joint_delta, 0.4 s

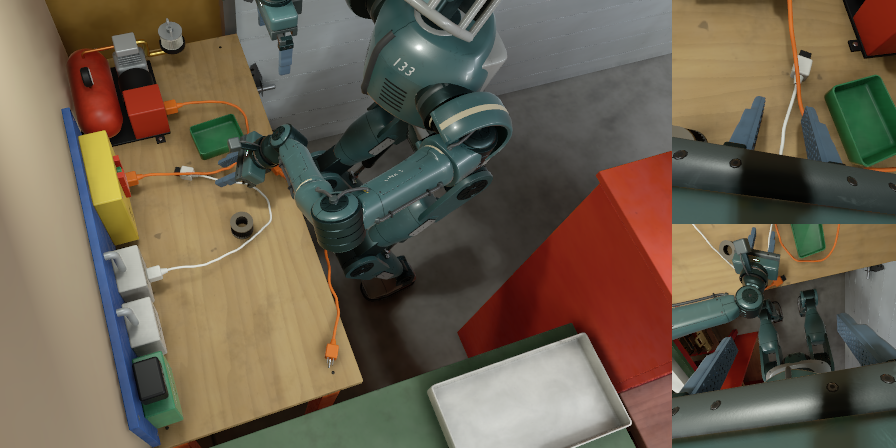R joints 140 19 -99 90 -43 98 -108, 351 -34 1180, 0 0 -100, 0 -100 0, 110. L joints 95 19 -120 114 -149 58 99, 477 -4 822, 64 -27 -72, -39 -92 0, 41. Torso joints 325. Base. Camera 612 732 2099, -24 -38 -90, -93 35 10

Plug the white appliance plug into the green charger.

R500501499501500499500500 L457506462465422428490500 B500500500
